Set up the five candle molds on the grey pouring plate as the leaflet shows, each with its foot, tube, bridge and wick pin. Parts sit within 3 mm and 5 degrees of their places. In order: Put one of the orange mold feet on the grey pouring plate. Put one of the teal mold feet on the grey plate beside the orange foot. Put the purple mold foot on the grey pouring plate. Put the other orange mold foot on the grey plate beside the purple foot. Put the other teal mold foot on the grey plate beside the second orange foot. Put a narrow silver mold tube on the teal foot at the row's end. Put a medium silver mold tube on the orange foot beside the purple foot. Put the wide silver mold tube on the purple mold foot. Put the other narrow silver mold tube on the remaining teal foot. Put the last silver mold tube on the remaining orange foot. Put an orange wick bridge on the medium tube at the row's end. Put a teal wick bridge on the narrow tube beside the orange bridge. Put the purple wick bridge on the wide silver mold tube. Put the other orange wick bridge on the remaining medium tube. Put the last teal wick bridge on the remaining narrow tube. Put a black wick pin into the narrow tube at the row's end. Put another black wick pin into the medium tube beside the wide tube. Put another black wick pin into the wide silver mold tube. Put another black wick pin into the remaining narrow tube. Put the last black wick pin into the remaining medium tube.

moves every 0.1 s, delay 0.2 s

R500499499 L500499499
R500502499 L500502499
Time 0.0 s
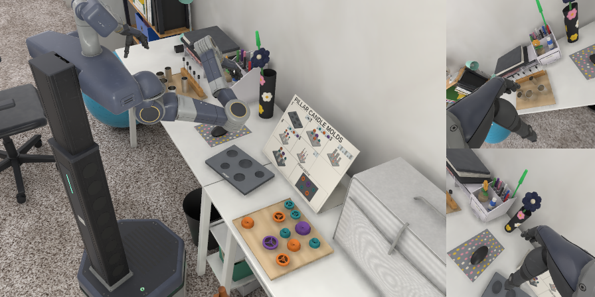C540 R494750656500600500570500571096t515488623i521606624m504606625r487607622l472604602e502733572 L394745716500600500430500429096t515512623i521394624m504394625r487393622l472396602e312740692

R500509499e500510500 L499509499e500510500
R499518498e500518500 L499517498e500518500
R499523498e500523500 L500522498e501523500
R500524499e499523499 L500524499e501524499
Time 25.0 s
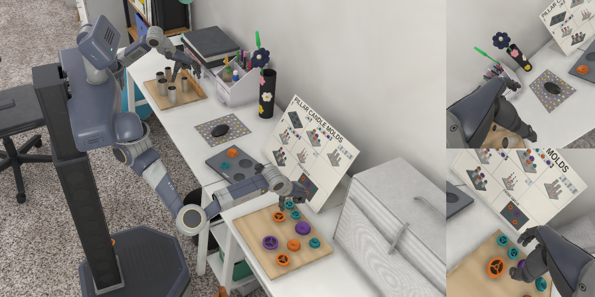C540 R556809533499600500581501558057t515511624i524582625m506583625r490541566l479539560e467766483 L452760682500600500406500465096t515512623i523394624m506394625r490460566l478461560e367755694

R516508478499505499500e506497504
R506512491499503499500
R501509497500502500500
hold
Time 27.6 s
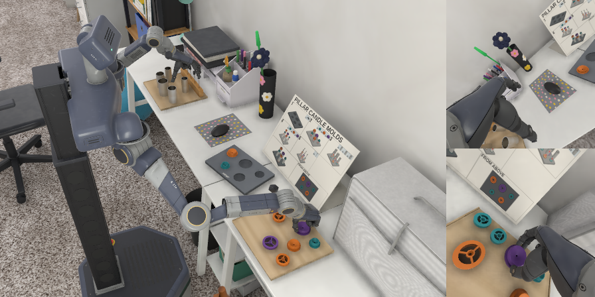C540 R565824523500600500585500553043t515516624i524575625m506575625r490541566l478539559e469769488 L452760682500600500406500465096t515512623i523394624m506394625r490460566l478461560e367754695

R499489500t501518496i499490498m500490497r500500497l501501497
R498478501500499500500r500500497
R494468508t501517497l500500498e502488492
R489465518500498500500r500500497l500500498e502488491
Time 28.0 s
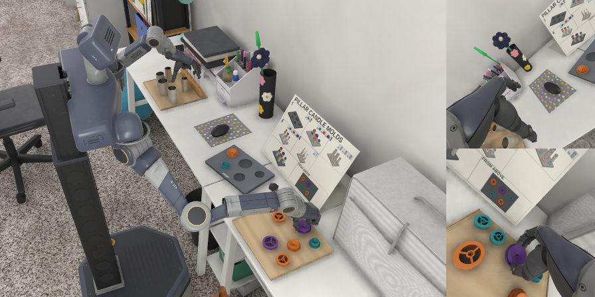C540 R565819524500600500584500554041t515518624i524574625m506575625r490541562l479540555e469768487 L452760682500600500406500465096t515512623i523394624m506394625r490460566l478461560e367754695

R482477532e500496496
R476491543500498500500t501518497m500491498r500501497l500501498e498505502
R473498548500498500500e498508506
R473499548500498500500e501507508
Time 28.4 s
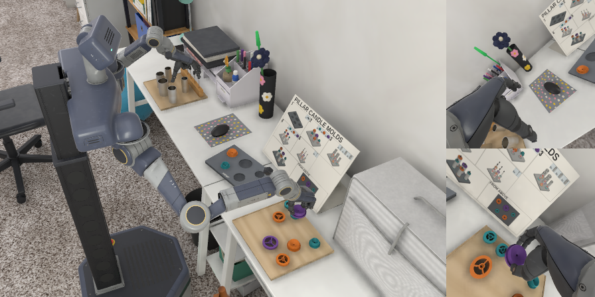C540 R559809534500600500583500556041t515518624i524574625m506575625r490541559l479540553e469765484 L451760681500600500406500465096t515512623i523394624m506394625r490460566l478461560e367755695

R473499548500498500500r500501498l500501498e504506510
R473499547500498501500e506506512
R473499547501498501500e507505515
R473499548501498500500e508504517
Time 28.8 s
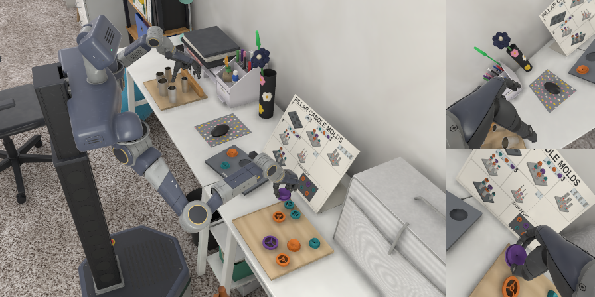C540 R546809558500600499581500558041t515518624i524574625m506575625r490542556l478542551e470769489 L452760682500600500406500465096t515512623i523394624m506394625r490460566l478461560e367755695

R473498547500498500500e510503519
R472499547500498500500e511503522
R473499547500498500500e512502525
R473499547500498500500e512501528
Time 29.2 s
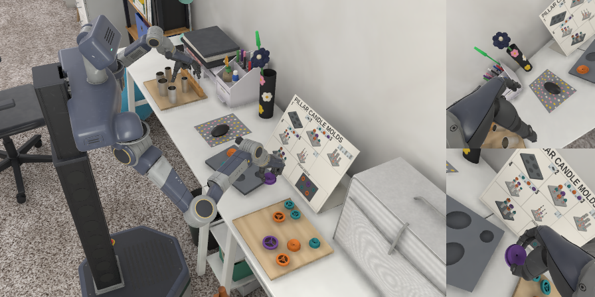C540 R535809577500600500580500560041t515518624i524574625m506575625r490542556l478542551e472770494 L452760682500600500406500465096t515512623i523394624m506394625r490460566l478461560e367754694

R473499547500498500500e512500530
R473498547500498500500e512500532
R475500544500498500500e510499533
R478503539501498500500e507499530
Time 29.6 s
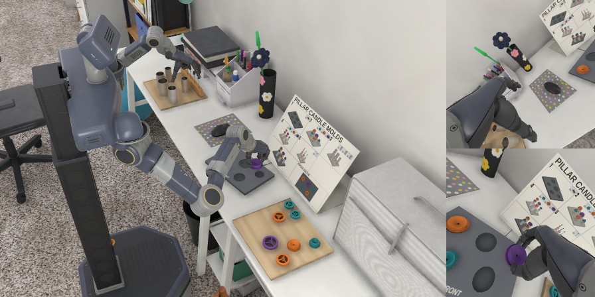C540 R522809601500600499578501563041t515518624i524574625m506575625r490542556l478542551e479771510 L451760682500600500406500465096t515512623i523394624m506394625r490460566l478461560e367754694

R485509525
R493513510500499500500
R498509502
hold
